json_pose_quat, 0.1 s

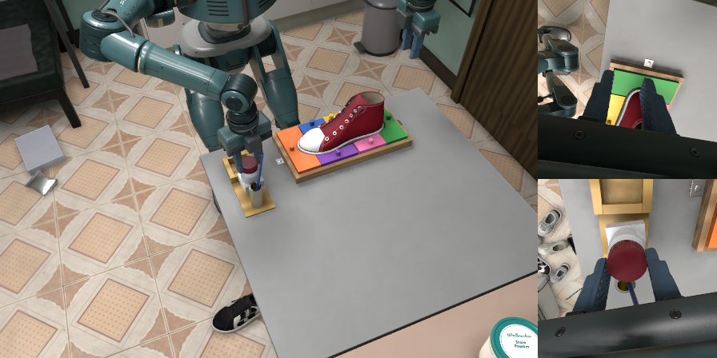R 520 -132 833, 1 0 -100, -19 98 0, 39. L 402 351 922, -1 0 -100, 100 -1 -1, 30. Base. Camera 1222 -303 1647, -61 19 -77, 36 93 -6
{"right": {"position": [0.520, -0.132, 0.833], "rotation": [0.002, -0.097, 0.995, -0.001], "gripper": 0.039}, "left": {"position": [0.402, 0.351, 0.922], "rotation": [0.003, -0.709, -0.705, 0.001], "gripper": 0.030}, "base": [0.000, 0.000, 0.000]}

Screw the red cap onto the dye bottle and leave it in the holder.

{"right": {"position": [0.520, -0.132, 0.821], "rotation": [-0.001, -0.097, 0.995, 0.002], "gripper": 0.034}}
